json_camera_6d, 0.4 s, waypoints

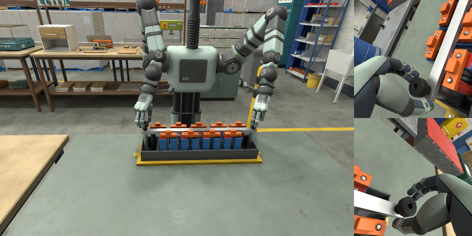R -128 19 825, -2 88 47, -40 42 -81, 44, tips 13 11 105, 20 68 105, 5 68 105, -8 34 55. L 326 16 852, -2 88 47, 40 -42 81, 44, tips 13 -11 105, 20 -67 106, 5 -68 105, -9 -34 56. Base. Camera 572, 2 -88 -47
{"right": {"position": [-0.128, 0.019, 0.825], "rotation": [0.915, 0.208, -0.347, -0.404, 0.421, -0.812], "gripper": 0.044, "thumb": [0.013, 0.011, 0.105], "index": [0.020, 0.068, 0.105], "middle": [0.005, 0.068, 0.105], "ring": [-0.008, 0.034, 0.055]}, "left": {"position": [0.326, 0.016, 0.852], "rotation": [-0.917, -0.204, 0.342, 0.398, -0.424, 0.814], "gripper": 0.044, "thumb": [0.013, -0.011, 0.105], "index": [0.020, -0.067, 0.106], "middle": [0.005, -0.068, 0.105], "ring": [-0.009, -0.034, 0.056]}, "base": [0.000, 0.000, 0.000]}

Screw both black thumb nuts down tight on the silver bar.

{"right": {"position": [-0.130, 0.020, 0.825], "rotation": [0.932, -0.156, 0.326, 0.361, 0.444, -0.820], "gripper": 0.044, "thumb": [0.013, 0.010, 0.105], "index": [0.020, 0.067, 0.105], "middle": [0.005, 0.067, 0.105], "ring": [-0.008, 0.034, 0.055]}, "left": {"position": [0.323, 0.016, 0.851], "rotation": [-0.929, 0.152, -0.336, -0.368, -0.445, 0.816], "gripper": 0.044, "thumb": [0.013, -0.010, 0.105], "index": [0.020, -0.068, 0.106], "middle": [0.006, -0.068, 0.105], "ring": [-0.009, -0.034, 0.056]}, "base": [0.000, 0.000, -0.001]}
